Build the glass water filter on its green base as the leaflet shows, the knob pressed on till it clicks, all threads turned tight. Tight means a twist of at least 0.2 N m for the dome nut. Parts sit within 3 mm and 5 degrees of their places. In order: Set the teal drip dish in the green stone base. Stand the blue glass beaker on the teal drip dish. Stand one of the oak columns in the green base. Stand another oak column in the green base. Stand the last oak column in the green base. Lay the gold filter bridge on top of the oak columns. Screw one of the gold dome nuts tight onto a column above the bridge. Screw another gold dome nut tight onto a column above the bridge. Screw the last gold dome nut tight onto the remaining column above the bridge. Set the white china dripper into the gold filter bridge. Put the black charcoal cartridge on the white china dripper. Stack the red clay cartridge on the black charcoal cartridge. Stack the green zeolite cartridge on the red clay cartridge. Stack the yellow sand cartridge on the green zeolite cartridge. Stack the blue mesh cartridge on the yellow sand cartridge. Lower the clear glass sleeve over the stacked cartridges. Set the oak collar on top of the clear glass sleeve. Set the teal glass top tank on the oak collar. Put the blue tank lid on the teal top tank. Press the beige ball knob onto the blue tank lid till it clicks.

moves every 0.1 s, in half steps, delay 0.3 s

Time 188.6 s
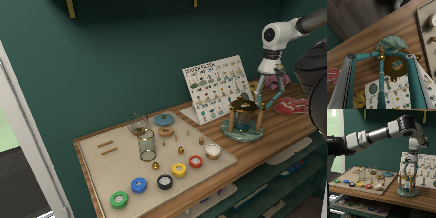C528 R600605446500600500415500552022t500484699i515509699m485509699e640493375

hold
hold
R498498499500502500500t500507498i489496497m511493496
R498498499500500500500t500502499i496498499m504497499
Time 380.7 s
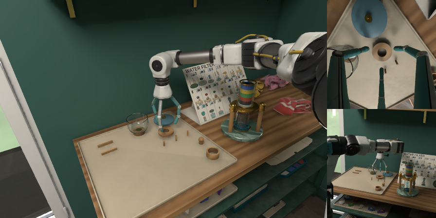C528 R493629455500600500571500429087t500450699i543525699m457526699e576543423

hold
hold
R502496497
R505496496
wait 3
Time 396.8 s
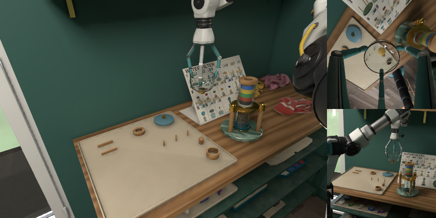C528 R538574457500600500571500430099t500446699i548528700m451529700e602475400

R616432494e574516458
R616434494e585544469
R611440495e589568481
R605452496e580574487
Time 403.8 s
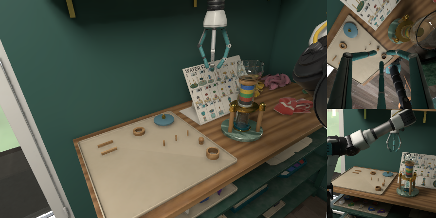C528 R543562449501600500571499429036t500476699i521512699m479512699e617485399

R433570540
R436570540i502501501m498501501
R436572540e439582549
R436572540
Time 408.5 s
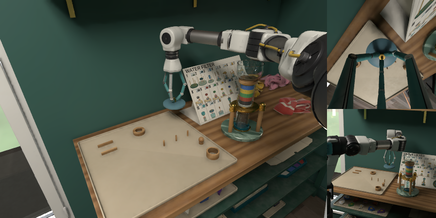C528 R507605473500600501571500430015t500488699i512507699m488508699e583532424

R586402444
R584402443
R583402445e576446444
R582402444i482491492e574460443
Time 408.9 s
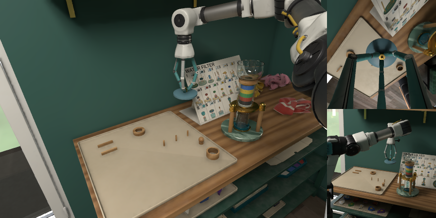C528 R520588463500600501571500430015t500488699i513507699m488508699e596502416

R584402448t500509497i480494492m519493493e573466442
R587402450
R594406457
R601414468i481496493
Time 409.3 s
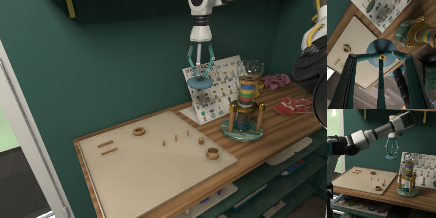C528 R534571454500600501571501430014t500490698i513505699m486506699e611490405

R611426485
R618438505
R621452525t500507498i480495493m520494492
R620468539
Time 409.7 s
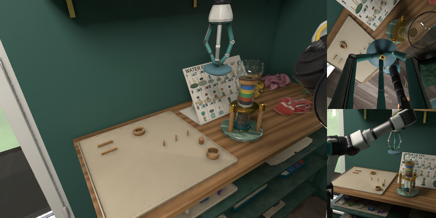C528 R551555446500600501571501429014t500490698i513505699m486507699e624483393

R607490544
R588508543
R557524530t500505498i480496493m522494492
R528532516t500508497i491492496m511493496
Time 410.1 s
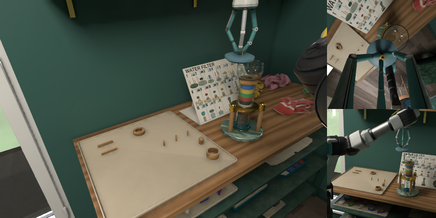C528 R572546450499600500571500429014t500491698i512507699m485507699e633482383

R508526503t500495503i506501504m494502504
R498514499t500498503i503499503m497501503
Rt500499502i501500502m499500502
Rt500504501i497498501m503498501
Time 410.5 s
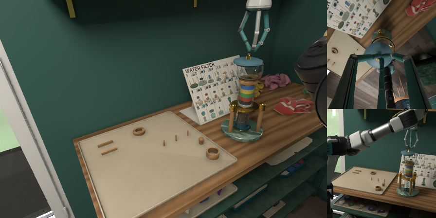C528 R584549456500600500571500429000t500495697i504504696m495504696e636485382

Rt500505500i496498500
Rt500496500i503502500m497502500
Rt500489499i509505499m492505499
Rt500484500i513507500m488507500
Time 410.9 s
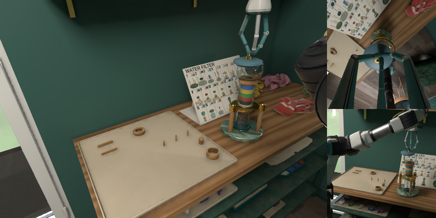C528 R584551456500600500571500429002t500493700i506504699m493504699e636486382

Rt500488500i511506500m490506500
hold
hold
hold
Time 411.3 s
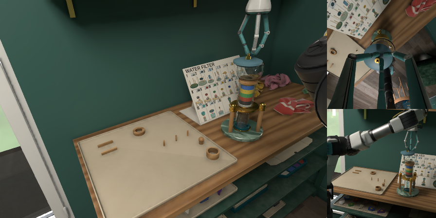C528 R584551456500600500571500429019t500484699i513508699m487508699e636486382

hold
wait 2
R500480497
R496464495
R488458489
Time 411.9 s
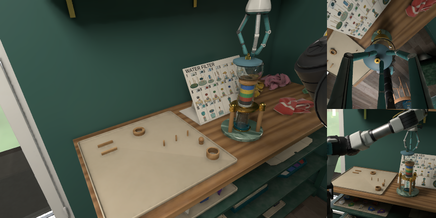C528 R584551456500600500571500429032t500478700i519511699m481511699e636486382

R477466481
R471480479
R473492480
R481498486
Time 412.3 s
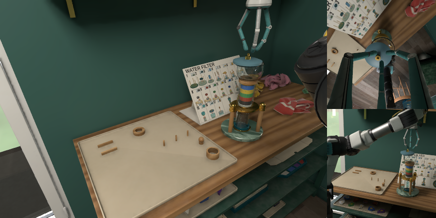C528 R583546455500600500571500429032t500478700i519511699m481511699e635484382

hold
R496498495
hold
hold
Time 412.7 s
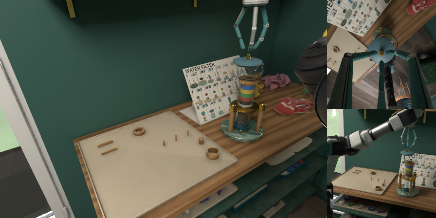C528 R579545453500600500571500429032t500478700i519511699m481511699e634482381

hold
R498518496
R498536496t500503500i498499500m502499500
R498544496t500505500i496498500m503498500
R498538499t500505500m503498500
R498522499t500505500i496497500m503498500
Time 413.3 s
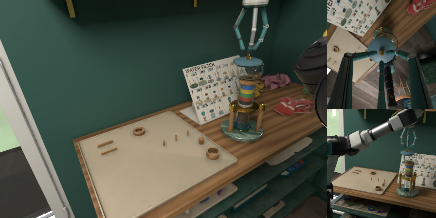C528 R579546452500600500571500429032t500478700i519511699m481511699e635483381

Rt500505500i496497500m503498500
Rt500505500i496497500m503498500
Rt500505500i496498500m503498500
Rt500501500i499500500m500499500
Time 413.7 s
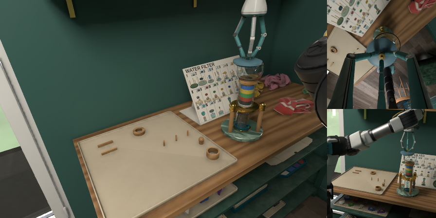C528 R579553452500600500571500430021t500484700i515509699m485509699e636485382

Rt500506498i493496497m506496498
Rt500511496i486492494m513492495
Rt500514494i482489492m518490493
R498498496
R498492496t500508497i489492496m512493496
R500484497
R506482502
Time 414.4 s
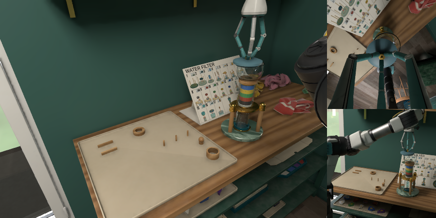C528 R579553452500600500571500429015t500488699i512507699m487508699e636485382

R514486511i488493495
R522492517
R526498519
R521498515t500509497i487493495m512493495
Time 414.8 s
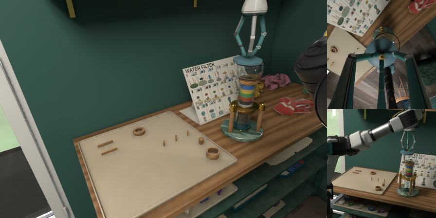C528 R580551452500600500571500430015t500488699i513507699m487508699e636485382

Rt500510496i485492494m514492494
Rt500512496i483491493m516491493
Ri482490493m517490493
hold
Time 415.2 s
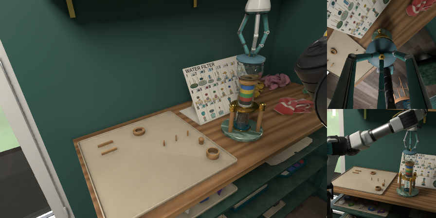C528 R584551456500600500571500429015t500488699i513507699m487508699e636485382

hold
Ri482491493m516491493
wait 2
R500498497
R498500499500500497500
R498504499
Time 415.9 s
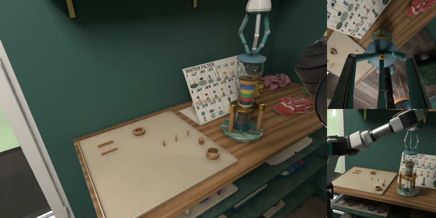C528 R584551456500600500571500429015t500488699i512507699m487508699e636485382

R497506498500500497500
R497508498
R498508496
R500508497
R500508497
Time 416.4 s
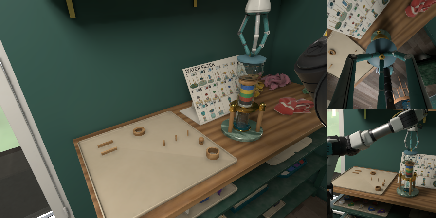C528 R584552456501600500571499429015t500488699i512507699m487508699e635485382

R498508499
R497508498
R497506498
R498504496
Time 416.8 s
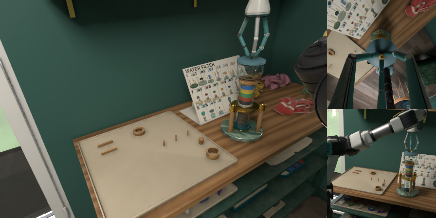C528 R584554456502600500571499429015t500488699i512507699m487508699e636486382

hold
hold
hold
Rt500509497i486493494m513493495
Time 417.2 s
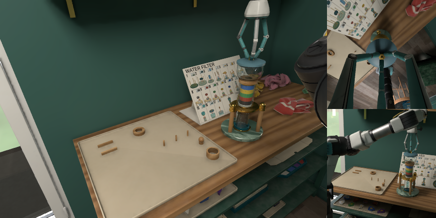C528 R584555456502600500571499429015t500488699i512507699m487508699e636486383

Rt500503499i495498498m504498498
Rt500499500i501500500m499500500
Rt500499500i501501500m499500500
Rt500498500i502501500m499501500
Rt500498500i502501500m498501500
Rt500494500i504502500m495503500
Rt500494500
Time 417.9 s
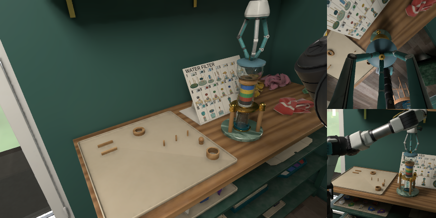C528 R584555456502600500571499429019t500486699i514508699m486509699e636486383

Rt500493501
Rt500497501m499500501
Rm499500501
Ri501501500m500499500
Rt500499500
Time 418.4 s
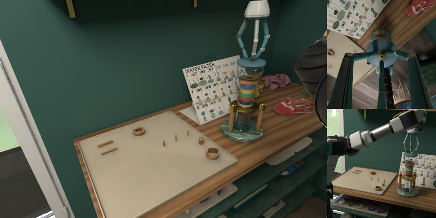C528 R584555456502600500571499429030t500479699i518510699m481512699e636486383

Rm501500500
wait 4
R498500499t500499500
hold
Rt500498501
Rt500499501
hold
hold
R500474497t500496500i503501500m497501500
R498446496t500495500
R489424492500506500500t500497500
R474426485500512500500t500500499
